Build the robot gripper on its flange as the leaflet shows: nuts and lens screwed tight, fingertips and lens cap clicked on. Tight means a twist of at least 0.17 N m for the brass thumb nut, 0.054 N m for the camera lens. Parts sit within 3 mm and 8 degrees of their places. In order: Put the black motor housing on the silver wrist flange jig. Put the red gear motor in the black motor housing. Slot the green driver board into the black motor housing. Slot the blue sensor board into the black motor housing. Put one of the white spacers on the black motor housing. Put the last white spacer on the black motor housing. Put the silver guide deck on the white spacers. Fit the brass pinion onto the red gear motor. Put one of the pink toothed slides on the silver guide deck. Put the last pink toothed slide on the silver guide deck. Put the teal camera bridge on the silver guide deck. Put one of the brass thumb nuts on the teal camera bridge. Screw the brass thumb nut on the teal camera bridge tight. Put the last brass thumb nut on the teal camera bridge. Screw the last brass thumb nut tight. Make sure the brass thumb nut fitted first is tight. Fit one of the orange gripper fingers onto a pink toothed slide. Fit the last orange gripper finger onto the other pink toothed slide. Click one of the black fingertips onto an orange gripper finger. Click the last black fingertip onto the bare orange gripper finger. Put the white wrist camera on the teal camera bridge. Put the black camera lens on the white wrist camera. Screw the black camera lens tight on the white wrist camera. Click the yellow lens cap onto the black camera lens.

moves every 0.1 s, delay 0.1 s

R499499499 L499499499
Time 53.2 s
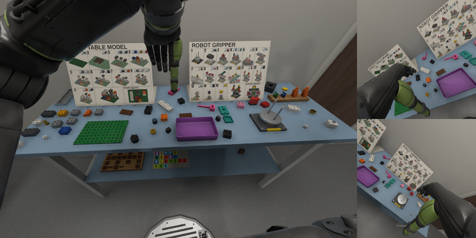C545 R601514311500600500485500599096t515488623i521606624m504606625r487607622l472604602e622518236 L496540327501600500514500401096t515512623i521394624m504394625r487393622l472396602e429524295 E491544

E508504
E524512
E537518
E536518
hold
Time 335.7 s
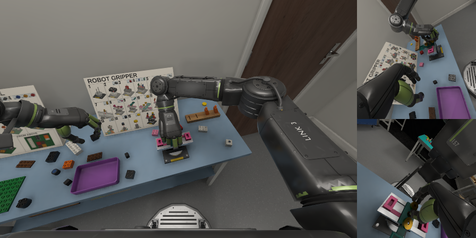C550 R496614314500600499526499403020t514529625i524564625m506564625r490540566l478539559e554554310 L425592308500600501422501437031t515476624i524430626m506430625r490460566l479461559e366554230 E500549

Rt502513496i499495498m500496498r500501498l501501498
Rt503521493i498491497m500493497r500500497
R501499499t503522492i499490497m500492497l501501497
R501499499500514500500t502518493i499492497m500494497r500500497e508498500
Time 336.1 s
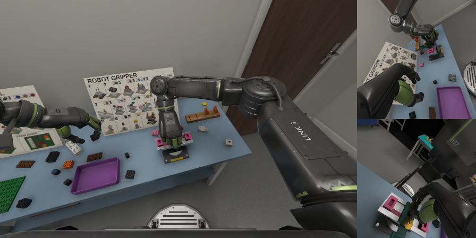C550 R496614314500600499525499403016t515532624i523564625m506562624r490540563l479540557e554554310 L425592308500600501422501437031t515476624i524430626m506430625r490460566l479461559e366554230 E500549

R502499499501535500500t502516495m500495498r500500497l500500498
R503499498501549500500t502515495r500500497l500500498e541501498
R502499498500552501500r500500497l500500498
R502499499500553501500t504518494i499492498m500493498l500501498e549498491
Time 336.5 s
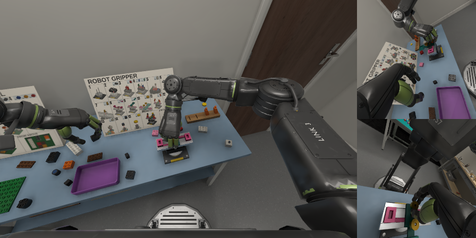C550 R496615314500600499463500407016t513532624i524563624m506563624r490540560l479540554e569555308 L425592307500600501422501437031t515476624i524430626m506430625r490460566l479461559e366554230 E500549

R502499499500553501500t505521493i498490498m500492497r500501497l500501498
R501499499501553501500t505523491i498489497m499491496l500501498e543487486 Le500500500
R501500499501552501500i498488496l500501498
R501499498501545501500t504524491i498486495m499489496r499501499e523469488
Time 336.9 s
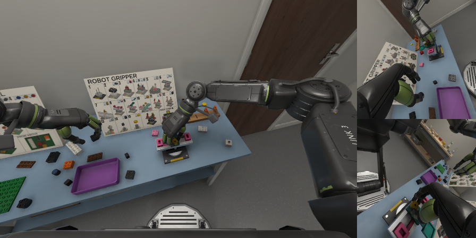C550 R496615315500600500408500461015t514533623i524564625m506562624r490541557l478541552e587549303 L424592308500600501422501437031t515476624i524430626m506430625r490460566l479461559e365554230 E500549

R501499499501534501500e509465492
R500499500500527501500
R500499500500525501500t504521493i498488497m500492497r500501499e493464495
R500499500501524500500t503517495i499491498m500495498
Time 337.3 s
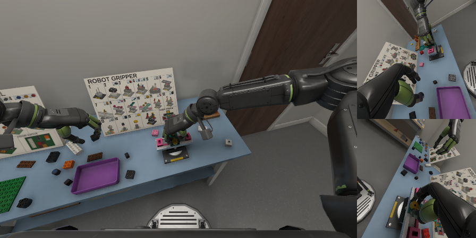C550 R496615314499600500400499505015t514532624i524563625m505561624r490542557l478542551e588534300 L424592308500600501422501437031t515476624i524430626m506430625r490460566l479461559e365554231 E500549

R501499500501522500500t503519494i499490497m500494498r500501499e486473497
R500499499500520500500t503520493e501500500
R501499499500521501500e510520502
R501499500501521501500t504518494i498492497m500495497e512529503
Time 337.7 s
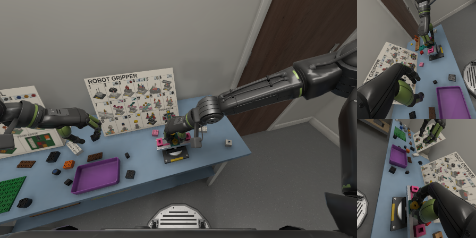C550 R497615314499600500407500536015t513532624i524562625m505561624r490543556l478542551e587531299 L424592308500600501422501437031t515476624i524430626m506430625r490460566l479461559e365554230 E500549

R501499500501522500500t504516495i498493498m500495498e509533504
R500500500500530500500
R500499500500542501500
R500499500501549501500t503515496m500496499
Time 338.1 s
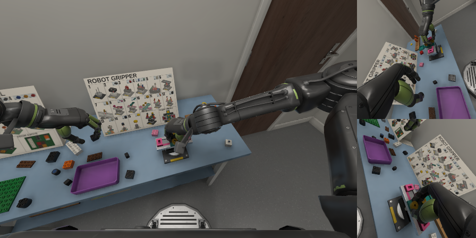C550 R496615314500600500432500573016t514531624i524563625m505562624r490543556l478542551e587543302 L424592308500600501422501437031t515476624i524430626m506430625r490460566l479461559e365554231 E500549

R499499500501552501500t503517495i499491497m500495498e457512517
R499499500501553500500t503519494m500494498
R499499500500553500500e445511512
R500499499500554500500t505518494m500495498e446510508
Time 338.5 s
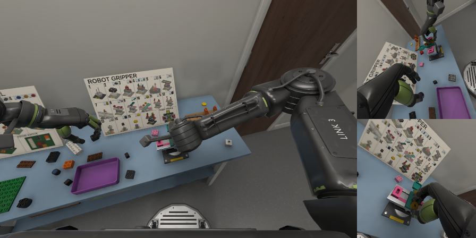C550 R496615314500600500503500600016t513531624i524562625m505561625r490543556l478542551e568548309 L424592308500600501422501437031t515476624i524430626m506430625r490460566l479461559e365554231 E500549

R500499499500554500500i498493498e446496503
R499499499500549499500t506517495e451479499
R500498500500543499500
R500498500500529500500i499491497e483511500
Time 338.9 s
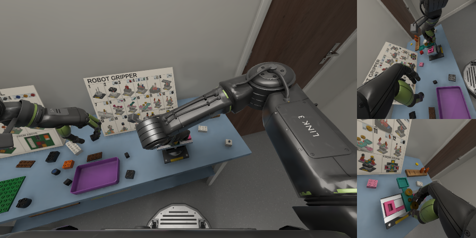C550 R496615314501600500563499577016t513532624i524563625m505562625r490543556l478542551e553546310 L424592308500600501422501437031t515476624i524430626m506430625r490460566l479461559e365554231 E500549

R501499500500513500500
hold
hold
R500498500500496500500t505516496i498492498
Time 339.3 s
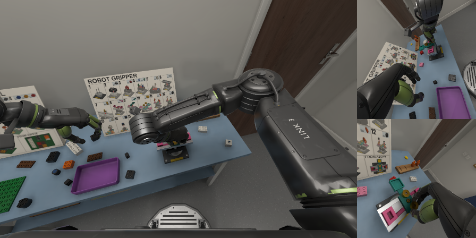C550 R496615314501600501577499564016t514531624i524563625m505562625r490543556l478542551e549549310 L425592308500600501422501437031t515476624i524430626m506430625r490460566l479461559e365554231 E500549

R500498500500478500500t502507498i499496499m500497499e507479499
R500498500500458500500t500499500i500500499m500501500e519469498
R501497500500449499500t500497500i500502500m500502500e532480498
R501497500499446499500t500496500i500504500m500505500
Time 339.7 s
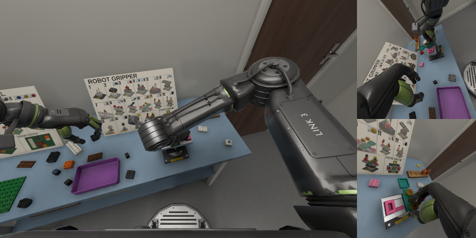C550 R496615314500600501536499593019t514529624i524563625m505564625r490543556l478542551e557541309 L425592308500600501422501437031t515476624i524430626m506430625r490460566l479461559e366554231 E500549

R502498500500446499500t500496500m500504500
R502498500500446499500e550489490
R503499499500446499500
R503499499500447500500e544489484
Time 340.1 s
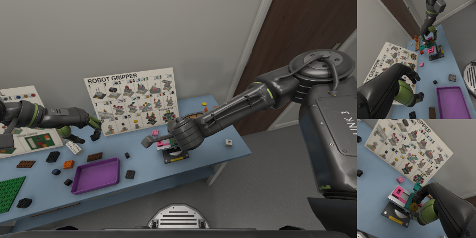C550 R496614314501600501457499590027t514525625i524567625m505567625r490543556l478542551e578537305 L424592308500600501422501437031t515476624i524430626m506430625r490460566l479461559e365554230 E500549

R502500499499450500500i500501500r500499502l500499501
R501501499499454499500m501501500r500499504l501498503
R501500500499463500500t501500500l501498506e499473491
R500499500499475501500r500499506l500499503
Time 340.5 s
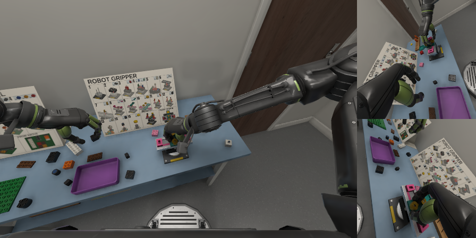C550 R496615314500600501410500544028t514525624i524568625m506568625r490541559l479540554e585528300 L424592308500600501422501437031t515476624i524430626m506430625r490460566l479461559e365554230 E500549

R501499499500482501500l500500502
R502499499500485500500r500499505l500500502e488482497
R501499500500485500500r500500502e497496500
R501500500500485500500r500500502
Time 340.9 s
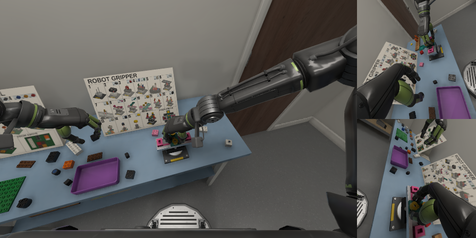C550 R496614314500600501403500523028t515525624i524568625m506568625r490540564l478540557e581521298 L424592308500600501422501437031t515476624i524430626m506430625r490460566l479461559e365554230 E500549

R502500499500484500500l500500502
R502500499499478500500e523554507
R502500499499469499500e517566508
R502500499500464500500l501500501e504559507
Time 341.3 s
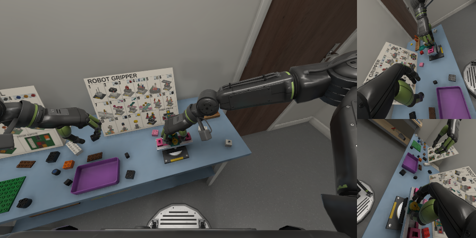C550 R496615314500600500401500487028t515525624i524568625m506568625r490540566l478539559e589543301 L424592308500600501422501437031t515476624i524430626m506430625r490460566l479461559e365554230 E500549

R501500499500458500500
R500500499500451499500
R500499499500447500500e457515515
R500499499500446500500
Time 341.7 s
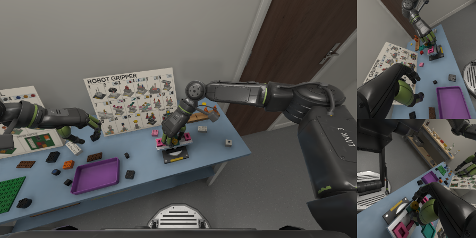C550 R496615314499600499433499426028t515525624i524568625m506568625r490540566l479539560e579556306 L424592308500600501422501437031t515476624i524430626m506430625r490460566l479461559e365554230 E500549

R501498499500447499500e450502511
R501499499500447499500e448494508
R500498499500452499500
R500498500501459499500e460491502
